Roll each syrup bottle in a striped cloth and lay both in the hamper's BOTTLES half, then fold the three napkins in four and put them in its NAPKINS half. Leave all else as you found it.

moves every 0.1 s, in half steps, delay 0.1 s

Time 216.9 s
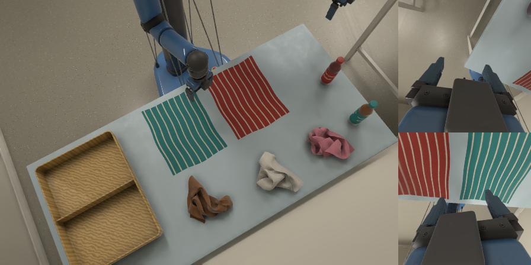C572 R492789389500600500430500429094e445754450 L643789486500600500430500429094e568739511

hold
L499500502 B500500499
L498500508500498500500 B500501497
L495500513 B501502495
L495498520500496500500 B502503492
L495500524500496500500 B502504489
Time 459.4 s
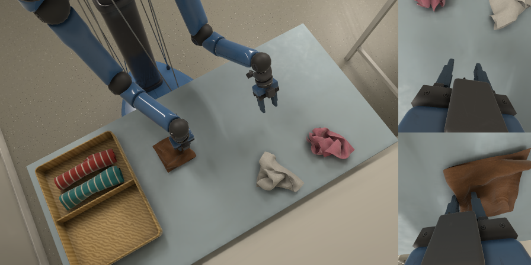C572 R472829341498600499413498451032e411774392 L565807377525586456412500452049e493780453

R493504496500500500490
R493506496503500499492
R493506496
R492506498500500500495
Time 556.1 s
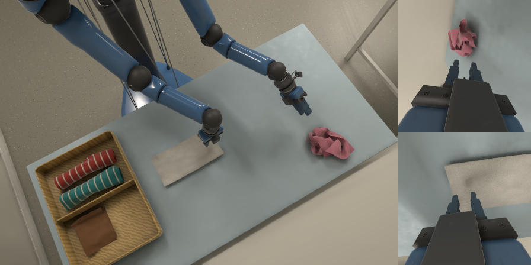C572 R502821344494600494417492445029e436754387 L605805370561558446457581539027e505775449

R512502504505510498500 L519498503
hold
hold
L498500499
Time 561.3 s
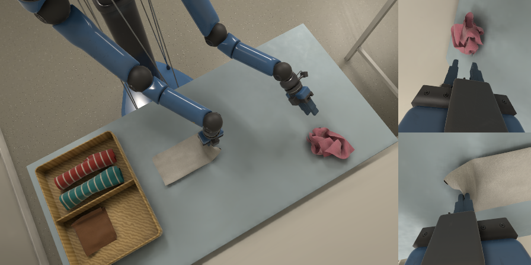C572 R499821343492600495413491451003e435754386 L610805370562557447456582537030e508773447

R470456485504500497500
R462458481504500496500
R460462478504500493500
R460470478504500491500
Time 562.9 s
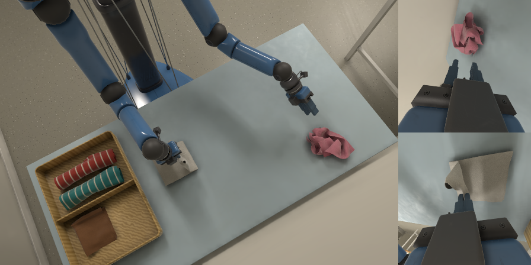C572 R465808324527595516417531454003e404770378 L610805370562557447456582537030e508773447

R461530480508500484500
R464532482507500486500
R469532482506502487500
R477532488504500491500
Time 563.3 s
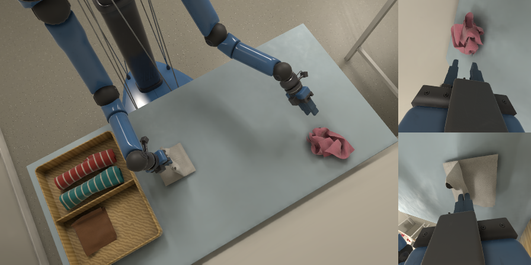C572 R457815319538590521421543456003e398772377 L610805370562557447456582537030e508773447

R484530492
R489528495501500498500
R491526496
R491520496501500498500
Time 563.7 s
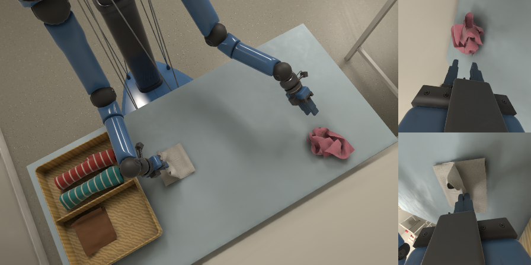C572 R454821317541588523423547457003e396772376 L610805370562557447456582537030e508773447

R493514496502500496500
R496508498
hold
hold
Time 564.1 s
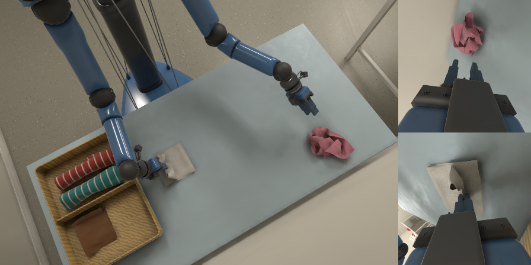C572 R452825317542587524424549457003e395772376 L610805370562557447456582537030e508773447

hold
R499498502500500500510
R499498502500500500506
R500500500
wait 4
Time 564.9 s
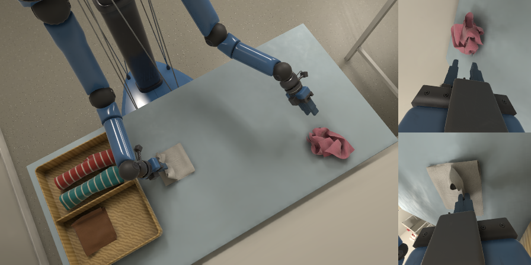C572 R452825317542588524424548457003e395772376 L610805370562557447456582537030e508773447

hold
R500498500500500500508
hold
hold
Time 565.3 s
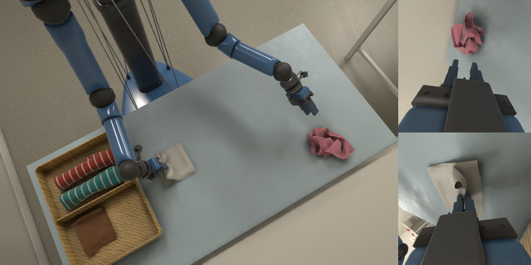C572 R452824317542588524424548457008e395772376 L610805370562557447456582537030e508773447

hold
R499500502500500500508
hold
hold
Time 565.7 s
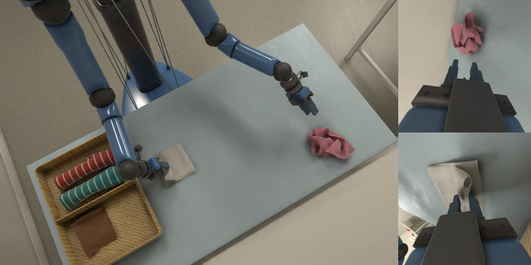C572 R452824317542588524424548457024e395772376 L610805370562557447456582537030e508773447

hold
R500500500499500502500
R496500498497500505500
R493500496495500511500
R487504494492500516500
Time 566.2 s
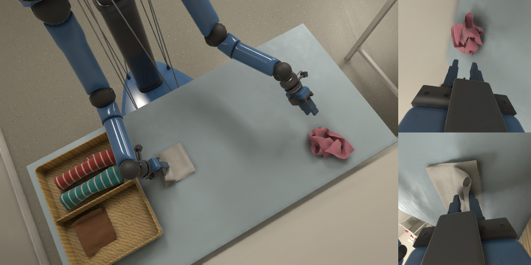C572 R452825316538590522422544456024e396772376 L610805370562557447456582537030e508773447

R486506493491500518500
R486504493489500517500
R486502493490500515500
R484500492493500514500
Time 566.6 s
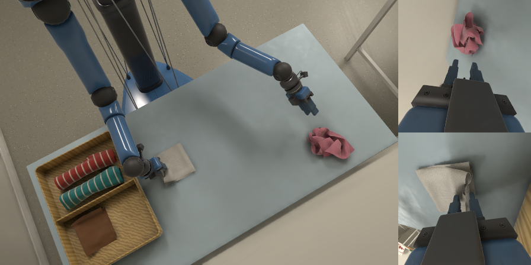C572 R449826315528595515417532454024e397772377 L610805370562557447456582537030e508773447

R482500491493500514500
R483498489494500513500
R484498492495500511500
R486498493493500510500
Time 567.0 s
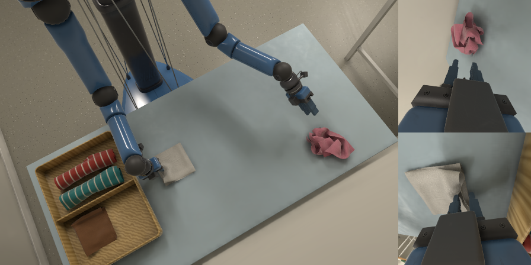C572 R445825312518598510415520452024e398772377 L610805370562557447456582537030e508773447

R489498495494500508503
R496490498496500507500
R500482500497500505504
R504474502498500504500
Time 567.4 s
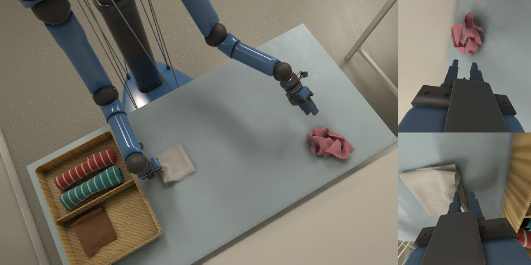C572 R444824312513599507414514452024e398772378 L610805370562557447456582537030e508773447

R504470502498500504506
R504470504497500505500
R508472506497500505504
R520478510498500504500
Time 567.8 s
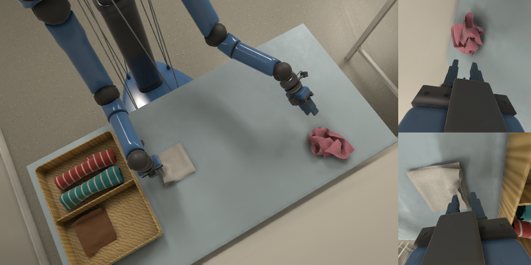C572 R445818312509599505413511451034e400772378 L610805370562557447456582537030e508773447

R529486514498500504503
R538490522497500505500
R546490525497500505504
R550490525497500505500
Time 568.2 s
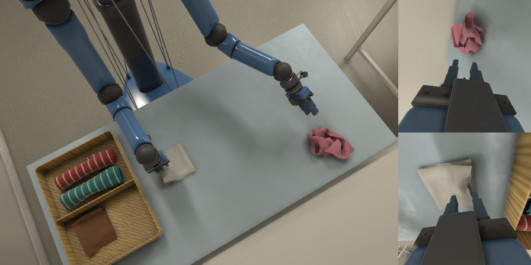C572 R453815317505600503413506451041e405771380 L610805370562557447456582537030e508773447

R549494527497500505500
R546502528497500505500
R546510525498500504503
R544514524498500504500
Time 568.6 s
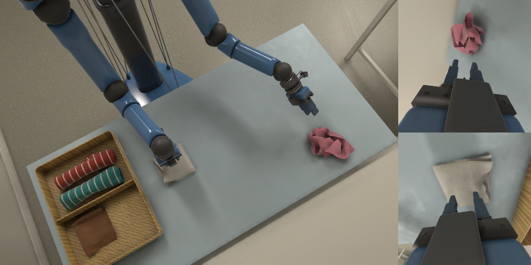C572 R462815322502600501413502451044e409769381 L610805370562557447456582537030e508773447

R542518523498500504500
R535516520498500504500
R526512515
R514506507
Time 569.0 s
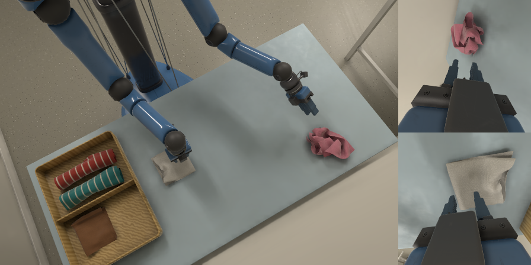C572 R471818327498600500413499451044e415767383 L610805370562557447456582537030e508773447

R505502503498500499503
hold
hold
hold
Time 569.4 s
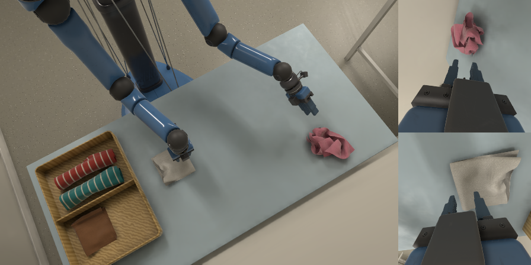C572 R472819327499600499413498451046e415768383 L610805370562557447456582537030e508773447

hold
hold
hold
R500506500
R500516500
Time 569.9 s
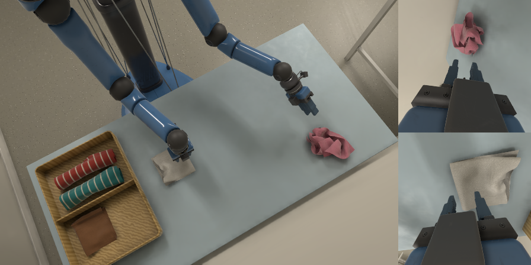C572 R472819327499600499413499451047e415768383 L610805370562557447456582537030e508773447

R502524501500500500497
R501528503
R501526503
R500524500
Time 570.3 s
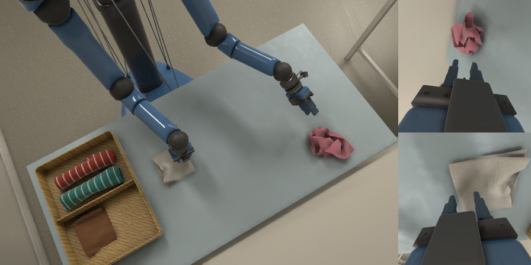C572 R472825328499600499413498451044e415768383 L610805370562557447456582537030e508773447

R500518500
R500512500
R500508500
R500508500
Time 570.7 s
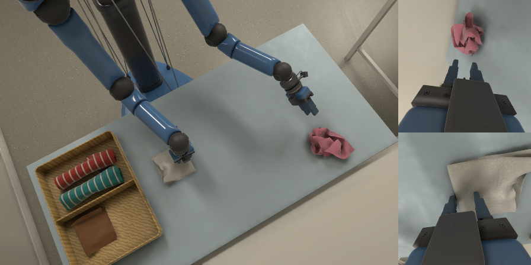C572 R472828327499600499413498451044e415768383 L610805370562557447456582537030e508773447

R500506500
R500504500
hold
hold
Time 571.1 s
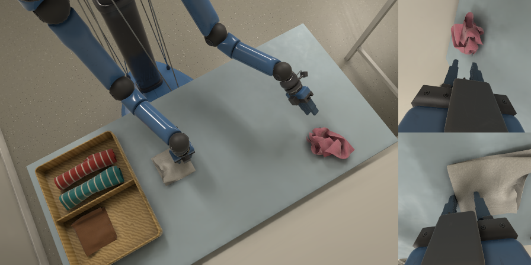C572 R472829327499600499413498451044e415768383 L610805370562557447456582537030e508773447

R500504500502500501495
hold
hold
hold
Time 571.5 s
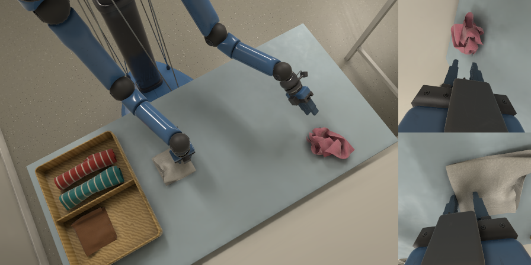C572 R472829327498600499413498451039e416767383 L610805370562557447456582537030e508773447

hold
R499504502
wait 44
R499504502500500500490
R496504500500500500490
R494504499
R494504499
R494504499501500498490
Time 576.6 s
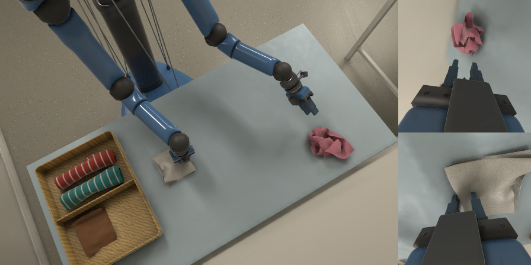C572 R472829327498600499413498451030e415768383 L610805370562557447456582537030e508773447

R494504499501500498490
R492504498500500500490
R493504496
R495504497502500501490
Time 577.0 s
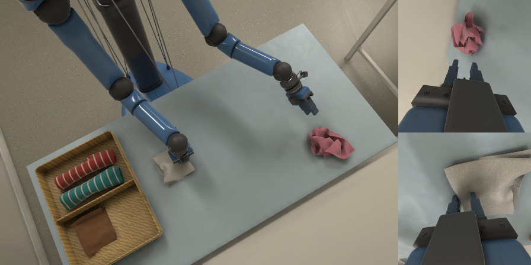C572 R471829326499600499413498452020e414768383 L610805370562557447456582537030e508773447

R494504499502500501490
R494504499
R494504499500498500497
R492504498500500500495
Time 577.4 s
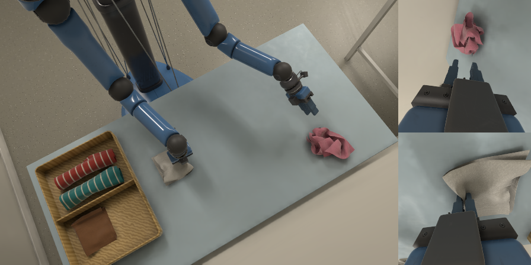C572 R470829326498600499413498451005e414768383 L610805370562557447456582537030e508773447

R492504498
R492504498500500500500
R492504498
hold
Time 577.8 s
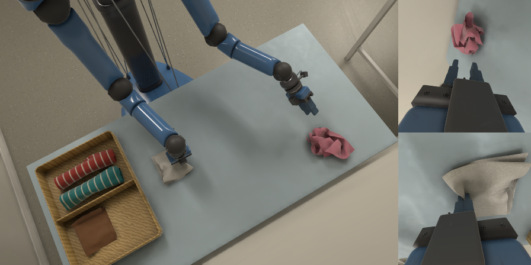C572 R469829325499600499413498451003e413768383 L610805370562557447456582537030e508773447

R496504500
hold
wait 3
R496500500
R495494497
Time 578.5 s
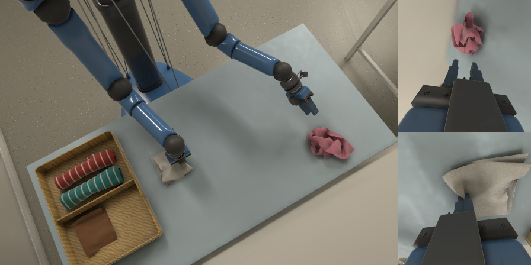C572 R468829325499600499413498451003e413769383 L610805370562557447456582537030e508773447

R495488497501500498500
R496482498
R494480499
R495476497
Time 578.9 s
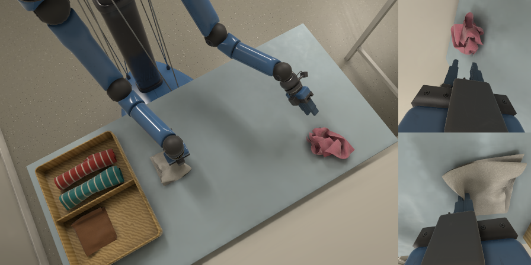C572 R467827325499600500413499451003e412769383 L610805370562557447456582537030e508773447

R493474496499500497500
R490470493497500496500
R487468491495500497500
R486464488493500496500
